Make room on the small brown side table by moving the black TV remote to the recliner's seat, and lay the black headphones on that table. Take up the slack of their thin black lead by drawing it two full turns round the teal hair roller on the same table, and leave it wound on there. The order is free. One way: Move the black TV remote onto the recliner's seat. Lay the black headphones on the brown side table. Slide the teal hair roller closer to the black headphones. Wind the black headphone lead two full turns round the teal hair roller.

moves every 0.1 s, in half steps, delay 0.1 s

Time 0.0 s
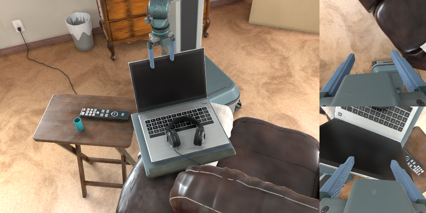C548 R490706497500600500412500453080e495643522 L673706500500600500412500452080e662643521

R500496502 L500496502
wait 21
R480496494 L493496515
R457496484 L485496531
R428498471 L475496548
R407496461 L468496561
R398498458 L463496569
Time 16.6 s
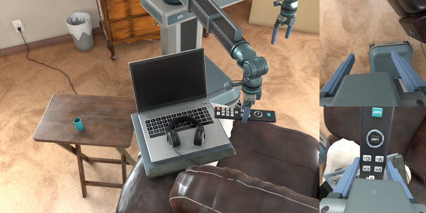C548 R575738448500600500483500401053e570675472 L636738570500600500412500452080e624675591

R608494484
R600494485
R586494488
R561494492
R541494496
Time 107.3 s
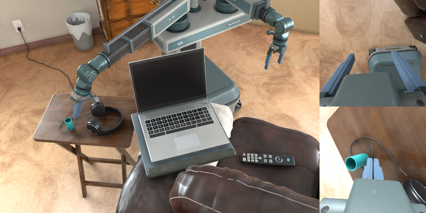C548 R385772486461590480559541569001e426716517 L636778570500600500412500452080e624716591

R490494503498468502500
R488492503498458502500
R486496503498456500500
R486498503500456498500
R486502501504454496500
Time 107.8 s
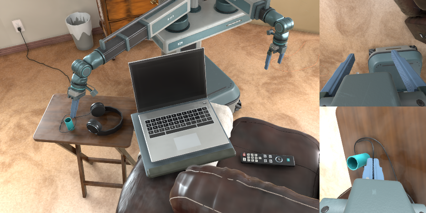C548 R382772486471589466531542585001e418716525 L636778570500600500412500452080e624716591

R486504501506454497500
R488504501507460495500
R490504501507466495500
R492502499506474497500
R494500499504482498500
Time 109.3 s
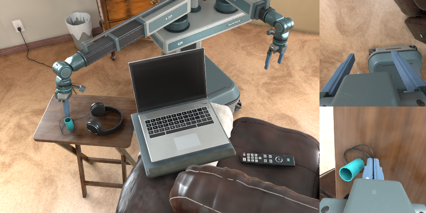C548 R374776489489596475513526596001e400716521 L636778570500600500412500452080e624716591

R485500511507516495500
R491498507504510498500
R496498504502506500500
hold
hold
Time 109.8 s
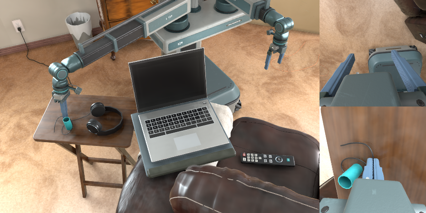C548 R372777490490597480522522595001e398716519 L636778570500600500412500452080e624716591

R502496502
R502496500500498500500
R498496498500486500500
R495496493500472500500
R493496487500454498500
R492498483502440498500
R490498481502434500500
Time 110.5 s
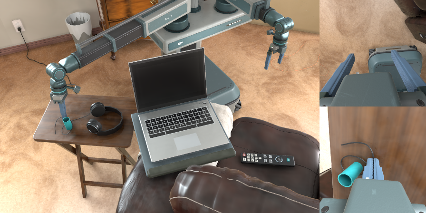C548 R371777488496597478497522598001e392716517 L636778570500600500412500452080e624716591

R492498481502432500500
R494498479502430500500
R494498479502430502500
R496498478502430502500
R500498478504430502500
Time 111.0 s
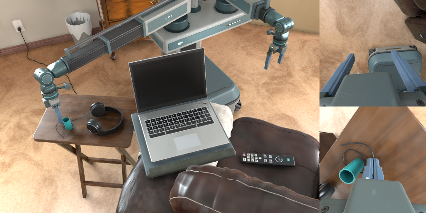C548 R368777482509598482439519576001e382716508 L636778570500600500412500452080e624716591

R502498478504432502500
R504498478502432502500
R506496478502432504500
R508498479502430504500
R512496479500430504500
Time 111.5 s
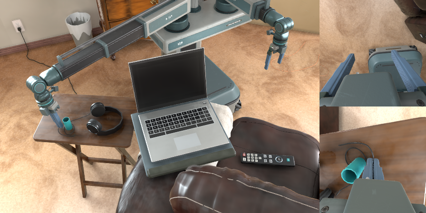C548 R369778476515599493404516524001e379716496 L636778570500600500412500452080e624716591

R514496479500432502500
R518496482500432502500
R520496484500432502500
R521496486500430502500
R525496486500430502500
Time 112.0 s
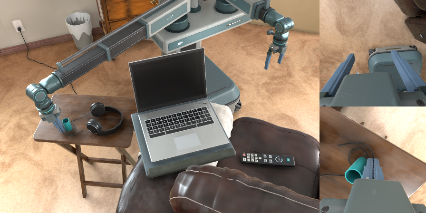C548 R373778471514599502409514462001e383716486 L636778570500600500412500452080e624716591

R527496491500432502500
R527496494500432502500
R528496497500430502500
R528496501500430502500
R530496505500432502500
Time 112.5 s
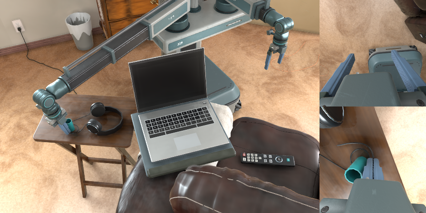C548 R380778468509599510451513414001e394716480 L636778570500600500412500452080e624716591

R529496507500432502500
R527496511500432502500
R527496513500430502500
R527496517498430500500
R522496520498432500500
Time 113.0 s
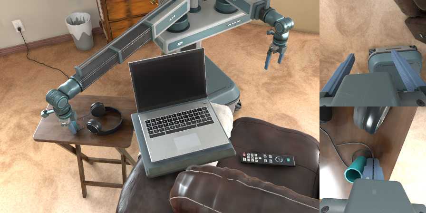C548 R388778470499599513513513402001e406716483 L636778570500600500412500452080e624716591

R518496520498438502500
R516496518500446502500
R513496515500460500500
R507496511500474500500
R501496506500486500500
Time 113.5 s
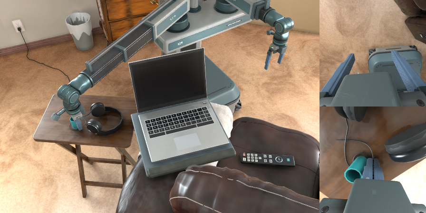C548 R392778475493599510557512419001e413716488 L636778570500600500412500452080e624716591

hold
hold
R502496502
R502496502498502500500
R500496498498512500500
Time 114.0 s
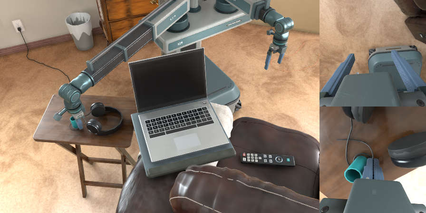C548 R392778475493599510560512421001e413716489 L636778570500600500412500452080e624716591

R497496494500524500500
R493496491500538500500
R491496489500550500500
R489496489500558500500
R487496489500558500500
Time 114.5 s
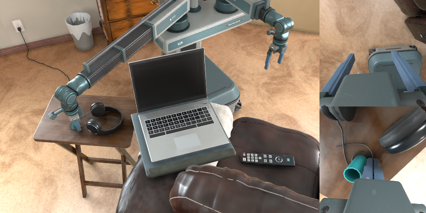C548 R390778472497599512526512404001e408716485 L636778570500600500412500452080e624716591

R485496491500558500500
R484496495498558500500
R482496496498558500500
R482496498496558502500
R482498500496558502500
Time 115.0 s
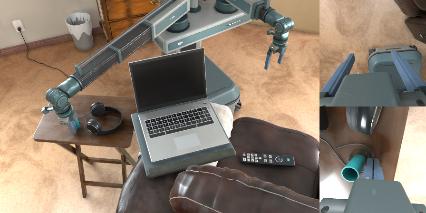C548 R385778470503599510473511404001e400716483 L636778570500600500412500452080e624716591

R482496502496558502500
R482496504496558502500
R481496506496558504500
R483496508496558504500
R485496511496558504500
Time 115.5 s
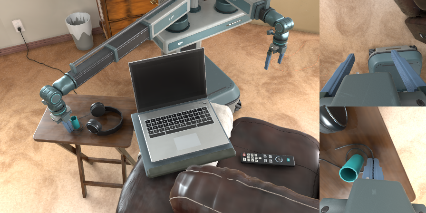C548 R380778471505600504427506432001e395716487 L636778570500600500412500452080e624716591

R485496515498558504500
R484496517498558504500
R486496517498558504500
R490496517500556504500
R492496517500552504500
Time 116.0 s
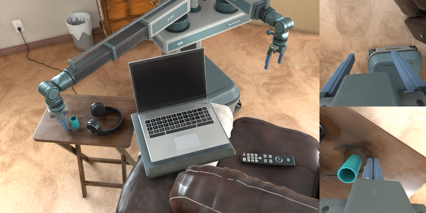C548 R377779475502600501402503480001e393716493 L636778570500600500412500452080e624716591

R495496516500546504500
R497496514500534504500
R497496510500522502500
hold
R502496502500502500500
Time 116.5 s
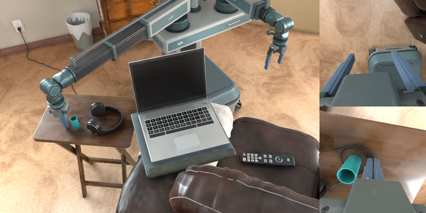C548 R375779478500600500400500508001e394716496 L636778570500600500412500452080e624716591

hold
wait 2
R500498500 L500500502
R500502500 L500504502
hold
hold
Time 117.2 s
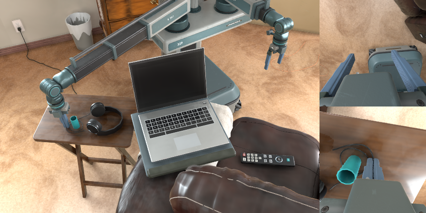C548 R375779478500600500400500507001e394716496 L636779570500600500412500452080e624716591

hold
R502496502500502500511
hold
hold
hold
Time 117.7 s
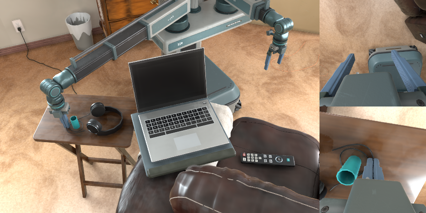C548 R376779478500600500400500508001e394716496 L636779570500600500412500452080e624716591

hold
hold
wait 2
R500494502
R500486502e500490500 L502488500e500490500
R500474502e500478500 L502476500e500478500
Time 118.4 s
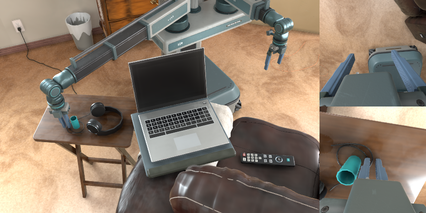C548 R375779478500600500400500508012e394716496 L636778570500600500412500452080e624716591

R500470500e500474500 L502472502e500474500
R502480500e500484500 Le500484502
Re502496500 L500494502
hold
R500496502
hold
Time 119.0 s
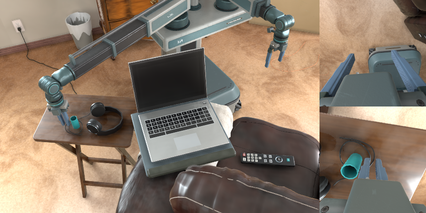C548 R375775478500600500400500508012e394712496 L636775570500600500412500452080e624712591

hold
R500496504500502500500
R497496508500508500500
R493496513500516500500
R490496517500522500500
R490496517500522500500
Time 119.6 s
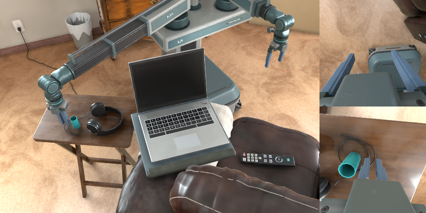C548 R374775480500600500402500519012e392712498 L636775570500600500412500452080e624712591

R491496515500520500500
R493496511500516500500
R497496508498512502500
R499496506
R500496504500502500500
